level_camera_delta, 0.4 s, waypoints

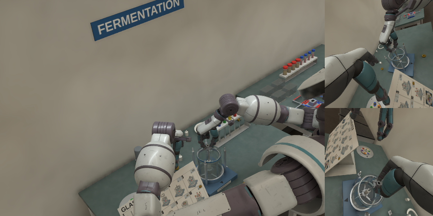R 97 1144 1336, 2 100 -2, -100 2 5, 5, tips 22 40 153, 24 76 155, 9 55 79. L -54 1050 1183, -1 100 0, -18 0 -98, 119, tips 21 14 152, 30 -130 154, 6 -130 154. Base. Camera 1378, -7 55 83, 99 12 0

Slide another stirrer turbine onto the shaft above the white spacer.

R500506500500500500495t501508498i501491498m500500500 L500499500 B500500500
